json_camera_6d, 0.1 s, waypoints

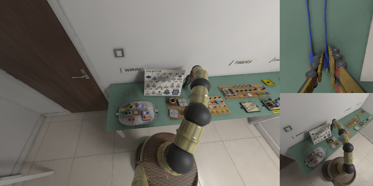R 560 -80 1150, 0 55 83, -100 6 -4, 11. Base. Camera 936, 0 -55 -83
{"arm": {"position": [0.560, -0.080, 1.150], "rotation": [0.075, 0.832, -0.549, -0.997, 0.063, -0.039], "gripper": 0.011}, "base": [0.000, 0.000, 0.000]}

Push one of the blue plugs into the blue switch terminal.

{"arm": {"position": [0.560, -0.097, 1.124], "rotation": [0.076, 0.832, -0.550, -0.997, 0.063, -0.043], "gripper": 0.009}, "base": [0.000, 0.001, 0.000]}
